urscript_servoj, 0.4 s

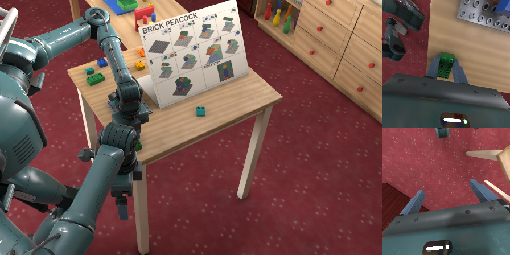R joints 109 46 -88 116 -71 98 -109, 382 -167 213, 0 0 -100, 0 100 0, 110. L joints 89 50 -103 121 82 -79 10, 376 186 20, 0 1 -100, 88 48 1, 31. Torso joints 243. Base. Camera 462 -736 1077, 8 67 -74, 100 -6 6
servoj([1.9004, 0.8110, -1.5397, 2.0161, -1.2470, 1.7129, -1.9083]) # right
rq_move(0) # right
servoj([1.5523, 0.8804, -1.7928, 2.1094, 1.4342, -1.3857, 0.1701]) # left
rq_move(183) # left
set_torso([0.243])
set_base([0.000, 0.000, 0.0000])

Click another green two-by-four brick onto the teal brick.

servoj([1.5754, 0.8932, -1.7725, 2.1207, 1.4654, -1.4117, 0.2059]) # left
rq_move(254) # left
set_base([0.000, 0.000, -0.0004])
